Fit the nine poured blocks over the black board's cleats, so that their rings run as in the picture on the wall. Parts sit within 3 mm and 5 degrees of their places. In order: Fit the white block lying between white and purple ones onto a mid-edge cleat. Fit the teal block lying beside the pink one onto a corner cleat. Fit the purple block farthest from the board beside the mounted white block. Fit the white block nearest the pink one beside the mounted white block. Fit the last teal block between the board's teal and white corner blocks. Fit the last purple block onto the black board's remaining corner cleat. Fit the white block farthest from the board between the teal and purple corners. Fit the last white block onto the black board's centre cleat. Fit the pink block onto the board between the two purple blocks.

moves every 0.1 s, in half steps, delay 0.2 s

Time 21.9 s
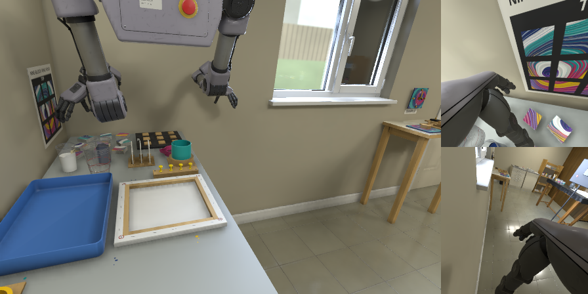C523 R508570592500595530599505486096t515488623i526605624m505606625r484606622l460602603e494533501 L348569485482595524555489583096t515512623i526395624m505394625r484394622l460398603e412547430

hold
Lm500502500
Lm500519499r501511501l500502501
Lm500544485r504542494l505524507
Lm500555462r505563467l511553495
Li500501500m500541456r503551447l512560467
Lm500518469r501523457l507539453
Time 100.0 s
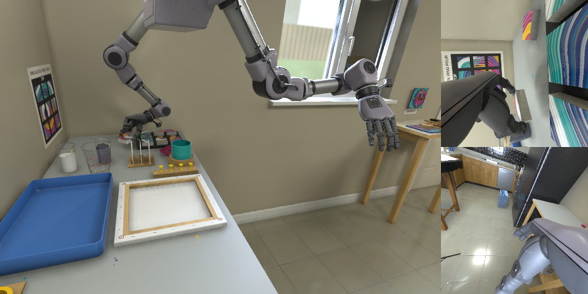C523 R630558422530595502493505400096t515488623i526605624m505606625r484606622l460602603e538521429 L390604518474562426596508472034t514487624i523420625m505455563r488458556l472460552e389513510

L523494519503540499500
L524496520504538500500
L524496520504540500500
L523496519505540498500
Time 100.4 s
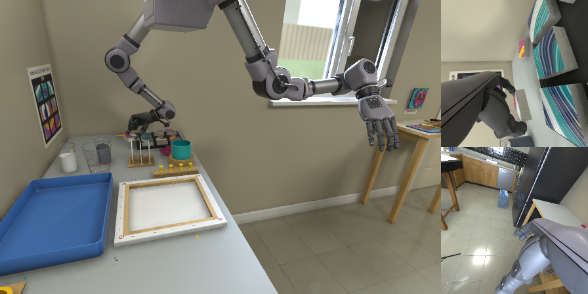C523 R630558422530595502493505400096t515488623i526605624m505606625r484606622l460602603e538521429 L394603523455564437585508447034t514487624i523420625m505455563r488458556l472460552e393516502

L521496519503540499500
L521498519504540500500
L521498519504538501500
L521498517504538501500
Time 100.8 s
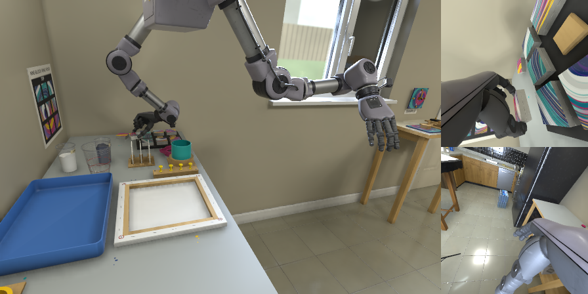C523 R630558422530595502493505400096t515488623i526605624m505606625r484606622l460602603e538521429 L398602527442565452569509428034t514487624i523420625m505455563r488458556l472460552e397517494

L521498519502540501500
L520498516502540501500
L517498517502540501500
L520498516502538501500
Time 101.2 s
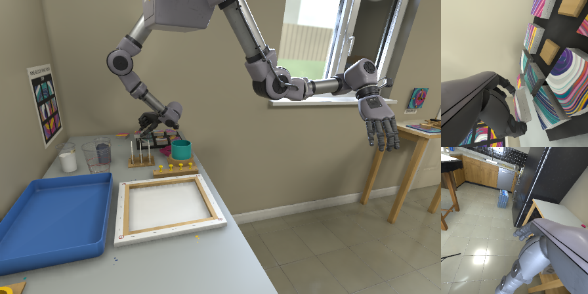C523 R630558422530595502493505400096t515488623i526605624m505606625r484606622l460602603e538521429 L402602532429565473544511411034t514487624i523420625m505455563r488458556l472460552e400516488

L520498516501538503500
L520498516501540503500
L518500515501540503500
L516500515501540503500
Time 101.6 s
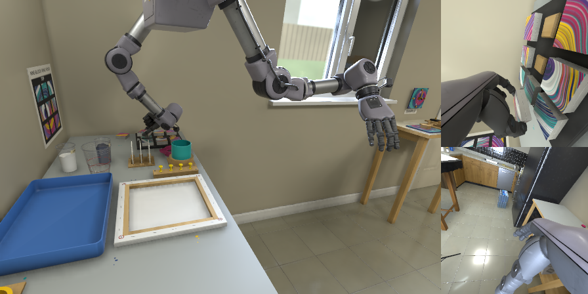C523 R630558422530595502493505400096t515488623i526605624m505606625r484606622l460602603e538521429 L406601536423564494517512402034t514487624i523420625m505455563r488458556l472460552e400515484

L516500515502538501500
L516500513500538500500
L516502513499538502500
L516504515499540502500
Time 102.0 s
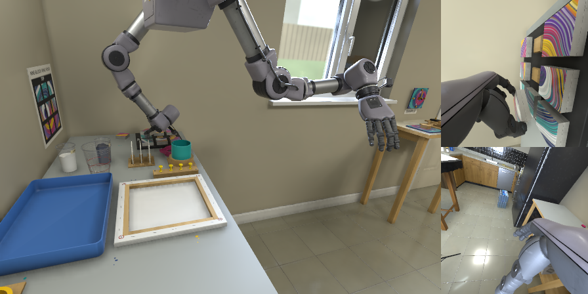C523 R630558422530595502493505400096t515488623i526605624m505606625r484606622l460602603e538521429 L409601539423563513494512401034t514487624i523420625m505455563r488458556l472460552e398512481

L516502515499540502500
L516502515499540502500
L514504514500538500500
L514504514500538500500
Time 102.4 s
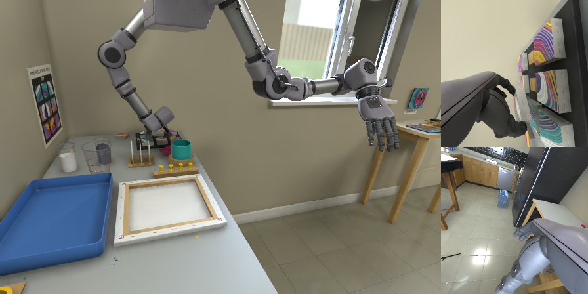C523 R630558422530595502493505400096t515488623i526605624m505606625r484606622l460602603e538521429 L413602543429562534465511407034t514487624i523420625m505455563r488458556l472460552e395510482

L513504516500540500500
L513504516500540500500
L513506516498538499500
L515506517498538499500
